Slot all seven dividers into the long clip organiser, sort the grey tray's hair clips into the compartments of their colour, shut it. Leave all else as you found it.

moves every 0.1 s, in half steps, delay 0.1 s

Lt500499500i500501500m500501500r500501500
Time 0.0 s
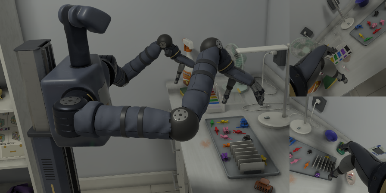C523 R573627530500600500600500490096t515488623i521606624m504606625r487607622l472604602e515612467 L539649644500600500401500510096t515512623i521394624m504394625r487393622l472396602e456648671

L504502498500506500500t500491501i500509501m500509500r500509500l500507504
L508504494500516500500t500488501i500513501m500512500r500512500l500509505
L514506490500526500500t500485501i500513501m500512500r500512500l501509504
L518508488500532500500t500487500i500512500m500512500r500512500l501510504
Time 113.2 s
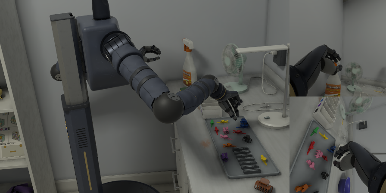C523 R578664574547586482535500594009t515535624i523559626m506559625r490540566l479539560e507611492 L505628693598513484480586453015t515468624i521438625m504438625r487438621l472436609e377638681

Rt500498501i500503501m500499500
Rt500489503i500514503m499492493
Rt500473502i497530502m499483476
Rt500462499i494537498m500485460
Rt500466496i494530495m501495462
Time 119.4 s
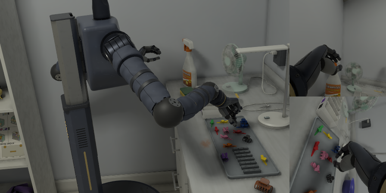C523 R579673575547586481537500593004t516532623i516560624m506543573r490540565l479539558e507617495 L505628693598513484480586453015t515468624i521438625m504438625r487438621l472436609e377638681

R494536502m500500501
R496528502
R498522502
R498520500
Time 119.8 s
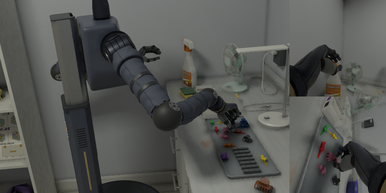C523 R578679576547586481537500593008t515530625i516564626m506544574r490540566l479539559e506620496 L505628693598513484480586453015t515468624i521438625m504438625r487438621l472436609e377638681

R498514500
R500504500
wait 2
Rt500507500i500495500
R502502500
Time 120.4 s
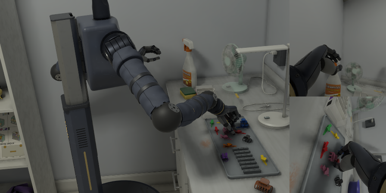C523 R577682576547587481537500593008t515530625i515564625m506544574r490540566l479539559e506621497 L505628693598513484480586453015t515468624i521438625m504438625r487438621l472436609e377638681

R502502500500502500500t500507500i500494500
Rt501506500i501494500
R500500498t500506500i501493500
R500492498t500503499
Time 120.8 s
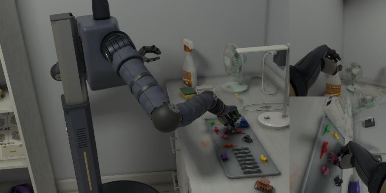C523 R578681576547586481538500593000t515538625i515559626m506544574r490540566l479539559e506622497 L505628693598513484480586453015t515468624i521438625m504438625r487438621l472436609e377638681

R500482498t500506498i501492497m500500499r500500499
R500472500t501507497m500500497r500500497l500500498
R500468500i501495498l501500497
R500468500m500500497r500500497
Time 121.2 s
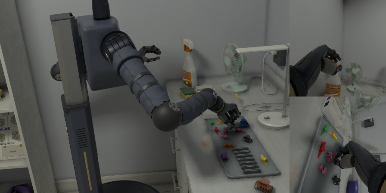C523 R578678576546586481538500593000t515538625i516557626m506544573r490540565l479539559e506620496 L505628693598513484480586453015t515468624i521438625m504438625r487438621l472436609e377638681

R500474500m500500497r500501498l500501498
R500486500t501505499i501494498m500500497r500501498
R500496500
hold
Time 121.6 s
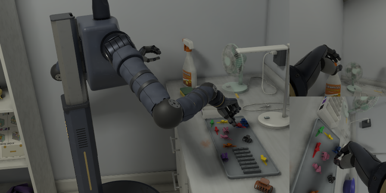C523 R578673576546586481538500593000t515539624i516558626m506544569r490541561l478540556e507618495 L505628693598513484480586453015t515468624i521438625m504438625r487438621l472436609e377638681

hold
R486484518502498504500
R471470538504494510500
R453470559504492516500
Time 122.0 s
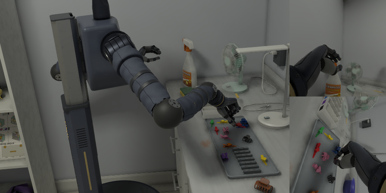C523 R577672577546587482537500593000t515539625i516557626m506544568r490541561l478540556e507618495 L505628693598513484480586453015t515468624i521438625m504438625r487438621l472436609e377638681

R441480573504492518500
R437484581506492520500
R439484583508490522500
R445484587506490522500
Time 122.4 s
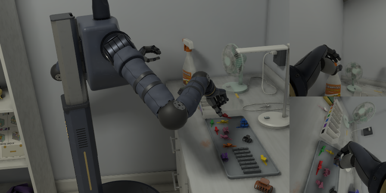C523 R565667592535593488532501595000t515539625i516557626m506544568r490541561l478540556e512622501 L505628693598513484480586453015t515468624i521438625m504438625r487438621l472436609e377638681

R451486591506490520500
R460486595506490522500
R466486599506490524500
R474484600504490524500
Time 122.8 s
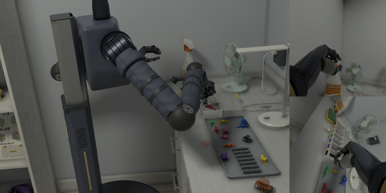C523 R553664612521598494524500597000t515539625i516557626m506544568r490541561l478540556e520631515 L505628693598513484480586453015t515468624i521438625m504438625r487438621l472436609e377638681

R480486602504490522500
R488486604504492522500
R492488606504492522500
R496488606504490522500
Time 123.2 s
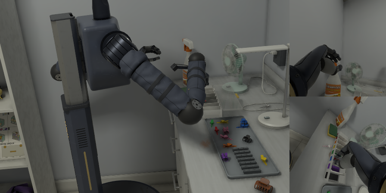C523 R548661634504600498517501598000t515539625i516557626m506544568r490541561l478540556e529636537 L505628693598513484480586453015t515468624i521438625m504438625r487438621l472436609e377638681

R502488604504490522500
R516490602504490522500
R534494597504490522500t502507497r500500499l501500499
R553500583504492522500t502508497i501494498m500500499
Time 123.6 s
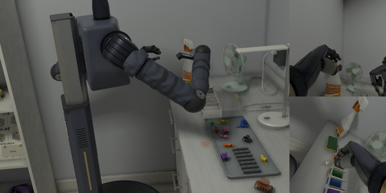C523 R548659657487599500510501600000t515539625i516557626m506544568r490541561l478540556e535635560 L505628693598513484480586453015t515468624i521438625m504438625r487438621l472436609e377638681

R567506567502492520500i501493498m500500498r500501498l500501498
R565506545502494516500t501508498i501492498m500500498
R550504529502496512500i501492497m500501498r500501498l500501498
R528504512t500507498m500501498
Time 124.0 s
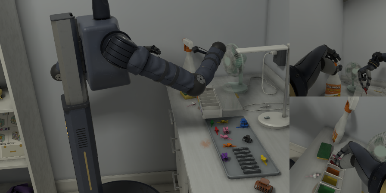C523 R560659672471596500503501600000t516540624i516557626m506544567r490542559l478541554e538627580 L506629693598513484480586452015t515468624i521438625m504438625r487438621l472436609e377638680

R510500502502500500500
Rt500506498i501494498
Rt500504499i500496499m500499501l500499501
R502502500r500500501
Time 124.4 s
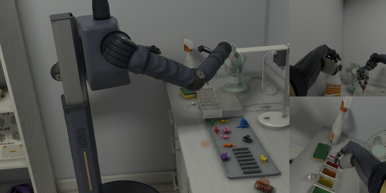C523 R563659674469595501502500600000t516540624i516556625m506545565r490542558l478541552e538625583 L505628693598513484480586453015t515468624i521438625m504438625r487438621l472436609e377638681

Rm500499502r500499502l501499502
R500500500
hold
R500504498
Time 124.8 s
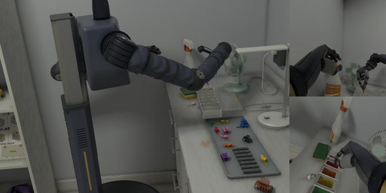C523 R564660674469595501502500600000t516540625i516557626m506544567r490541560l479540554e538625583 L505628693598513484480586453015t515468624i521438625m504438625r487438621l472436609e377638681

R500520500
R502538500
R504542500
R506534500
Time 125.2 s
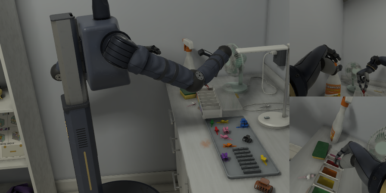C523 R564665674469595501502500600000t516540625i516557626m506544567r490541560l479540555e537626584 L505628693598513484480586453015t515468624i521438625m504438625r487438621l472436609e377638681

R508524500
R510520500
R508512500
hold
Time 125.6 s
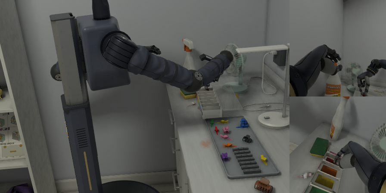C523 R566670674469595501502500600000t516540625i516557626m506544567r490541560l479540555e536627585 L505628693598513484480586453015t515468624i521438625m504438625r487438621l472436609e377638681

hold
hold
R500496500t500502499i500497499
R500494500t499500500i500499500
R500492500t500499500i500502500
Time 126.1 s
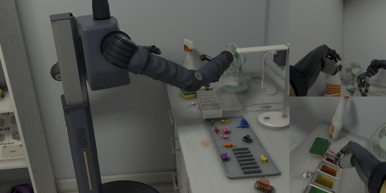C523 R566670674469595501502500600000t516540625i516557626m506544567r490541560l479540555e536627586 L505628693598513484480586453015t515468624i521438625m504438625r487438621l472436609e377638681

R500492498t500497500i499503500
R502486494t501496500i500504500
R504480484t500491500i499507500m500500502r500500502l500500501
R507484458500502500500i500504500m500499503l500499502
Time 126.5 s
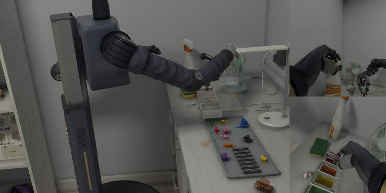C523 R566668673469595501502500600000t515537625i516560626m507544567r490541560l479540555e537627585 L505628693598513484480586453015t515468624i521438625m504438625r487438621l472436609e377638681

R511496432500502498500m500500505r500500502l500499503
R517502410500502498500m500499503r500500502e507518416
R518502400500504500500m500500502r500500502l500500502e505514410
R518502396500504500500m500501502r500500502l500500502
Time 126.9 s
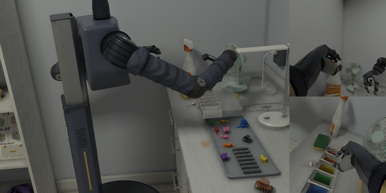C523 R568666660471596501504500600008t515530625i516564626m507543572r490541563l479539557e538630572 L505628693598513484480586453015t515468624i521438625m504438625r487438621l472436609e377638681

R518502396500502498500r500500502
R518502398498502498500
R518502398r500499501
R518502396500502500500
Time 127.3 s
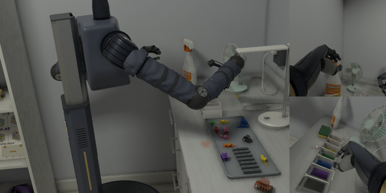C523 R573667638472596502506500600009t515530625i516564626m507544574r490541565l478539559e537632553 L505628693598513484480586453015t515468624i521438625m504438625r487438621l472436609e377637681

R518502396500504498500
R518502398
R516502400500502500500
R515504412500502500500
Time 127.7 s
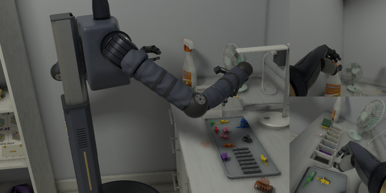C523 R576667615474596503509500600009t515530625i516564626m507544574r490540566l478539559e533632537 L505628693598513484480586453015t515468624i521438625m504438625r487438621l472436609e377637681

R513508430498502498500
R509520456
R506528478
R502520492
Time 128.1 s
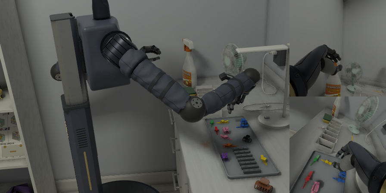C523 R579669600475597503510500599009t515530625i516564626m507544574r490540566l478539559e529631528 L505628693598513484480586453015t515468624i521438625m504438625r487438621l472436609e377637681

R500508498500500500500
hold
hold
hold
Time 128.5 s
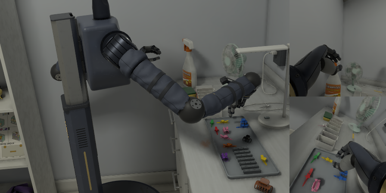C523 R579672599475597503510500599009t515530625i516564626m507544574r490540566l478539559e529632528 L505628693598513484480586453015t515468624i521438625m504438625r487438621l472436609e377638681

R492516502
R486532502500502500500
R486536500
R490528500
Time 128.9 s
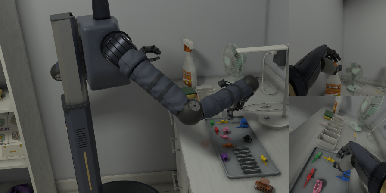C523 R578677599475597503511500599009t515530625i516564626m507544574r490540566l478539559e527633527 L505628693598513484480586453015t515468624i521438625m504438625r487438621l472436609e377638681

R496524500
R500520500
R500512500
hold
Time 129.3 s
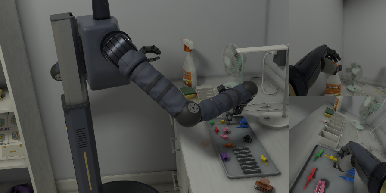C523 R577681599474597503511500599009t515530625i516564626m507544574r490540566l478539559e526635528 L505628693598513484480586453015t515468624i521438625m504438625r487438621l472436609e377638681

hold
Rt500505500i500494500
R500502500t500506500
Rt500506500i501493500
Rt500508499i501493499
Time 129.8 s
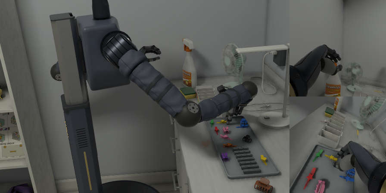C523 R577681599475597503511500599006t515531625i516559626m507544574r490540566l478539559e526635528 L505628693598513484480586453015t515468624i521438625m504438625r487438621l472436609e377637681

Rt500508499i501493499
Rt500508499
Rt500506498
Rt500510496i501493497m500500497r500500497l501501498
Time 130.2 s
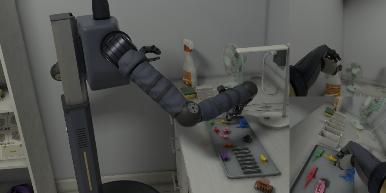C523 R577681599475597503511500599000t515534626i516554626m507544574r490540566l478539559e526635528 L505628693598513484480586453015t515468624i521438625m504438625r487438621l472436609e377637681

hold
Rt500511497i501491497m500500497r500500497l501500497
Rm500500497r500500497l500500498
R500494500m500500497r500500497l500500498
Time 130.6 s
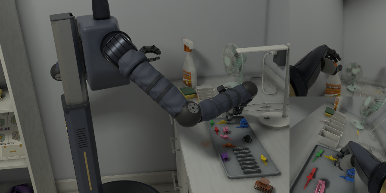C523 R577682599475597503511500599000t515535624i516554626m507544571r490540563l479540557e526635528 L505628693598513484480586453015t515468624i521438625m504438625r487438621l472436609e377638681

R500486502
R500476500t501508498i501492498m500500497r500501498l500501498e506486492
R500470500t501505499i501494498
R500468500m500500499r499501499
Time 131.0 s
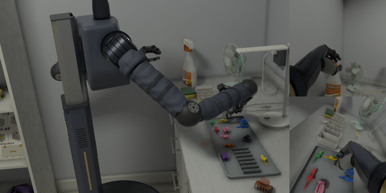C523 R577679599475597503511500599000t515537625i516555626m507544567r490540560l479540555e526634527 L505628693598513484480586453015t515468624i521438625m504438625r487438621l472436609e377637681

R500468500m500500501r499501501
R502478500t501507498l500500501
R500492500
hold
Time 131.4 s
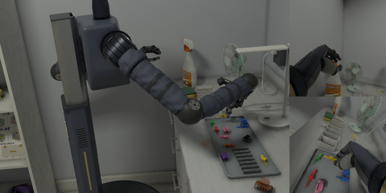C523 R577673599475597503511500599000t515536625i516554626m507544567r490541560l478541554e527632526 L505628693598513484480586453015t515468624i521438625m504438625r487438621l472436609e377637681

hold
R484484510500500494500
R464466523498498488500
R441462539498498478500
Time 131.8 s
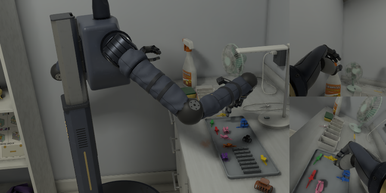C523 R576672600476597503511500599000t515536625i516554626m507544567r490542560l478541555e527632525 L506628693598513484480586453015t515468624i521438625m504438625r487438621l472436609e377637681

R425468553498498472500
R423474569498496470500
R433476577498496470500
R443480585499496468500
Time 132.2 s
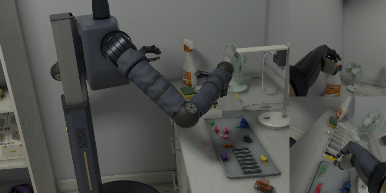C523 R562664611495600500509500600000t515536625i516554626m507544567r490542560l478541555e524633521 L505628693598513484480586453015t515468624i521438625m504438625r487438621l472436609e377637681

R449482591499496466500t502505499i501493498m500500501
R456484595497498464500
R466484597497498464500
R485488592499496464500
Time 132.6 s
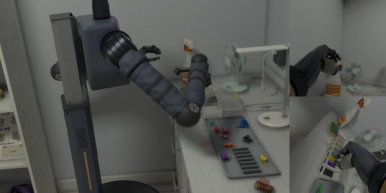C523 R552661630520598499507500600000t516536625i516554626m507544568r490542560l478541555e526638533 L505628693598513484480586453015t515468624i521438625m504438625r487438621l472436609e377637681

R507494584499496464500
R533502569499496466500
R553506557499496468500
R555506541500498474500t500508498
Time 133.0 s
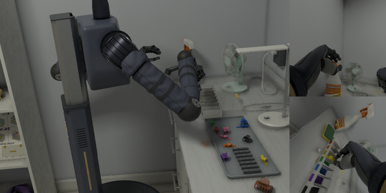C523 R554659648545589498504500600000t516535625i516554626m507544568r490542560l478541555e529641550 L505628693598513484480586453015t515468624i521438625m504438625r487438621l472436609e377637681

R544506527500498482500i501493498m500500499
R526504514500498490500t500509497i501492497r500500499l501500499
Rt500507498m500500498
Rt501505499i501494498m500500499
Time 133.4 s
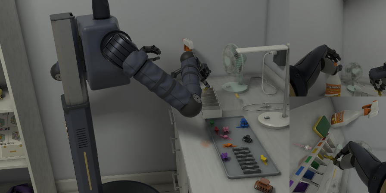C523 R563660655557582498502500600000t515537625i516553626m507544567r490542560l478541554e530640555 L505628693598513484480586453015t515468624i521438625m504438625r487438621l472436609e377637681

hold
Rm500500501r500500501l500499501
hold
hold
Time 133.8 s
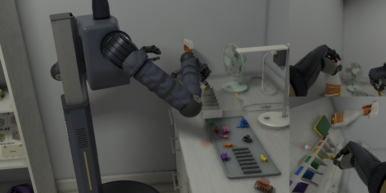C523 R564660655557582499502500600000t516536625i516553626m507544567r490541560l478540554e530640555 L505628693598513484480586453015t515468624i521438625m504438625r487438621l472436609e377637681

R500522498
R498542498
R496544498
R494534498
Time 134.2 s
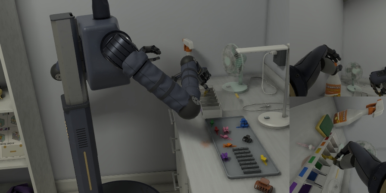C523 R563665654557582499502500600000t516536625i516553626m507544567r490541560l478540555e529641554 L505628693598513484480586453015t515468624i521438625m504438625r487438621l472436609e377637681

R490526498500500498500
R488520500
R492512500
hold
